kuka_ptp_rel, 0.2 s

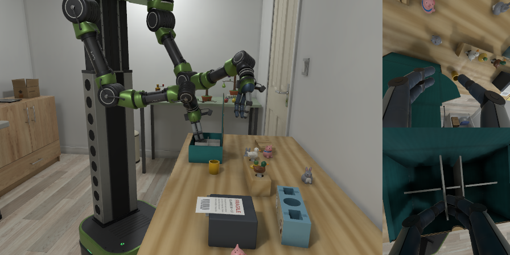R joints -32 12 88 35 -89 82, 494 95 65, 28 7 -96, 59 -80 11, 0, tips 0 -9 145, 12 6 146, -12 6 146. L joints -1 29 85 34 -76 149, 690 127 209, 4 -21 -98, 79 -59 16, 43, tips 0 31 146, 12 -30 146, -12 -30 146. Torso joints 681. Base. Camera 1280 -813 423, -66 71 -24, 73 68 1

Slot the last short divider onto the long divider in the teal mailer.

R: PTP_REL {A1 -0.11, A2 0.03, A3 -0.27, A4 -0.02, A5 0.26, A6 -0.05}
L: GRIP(43.5)
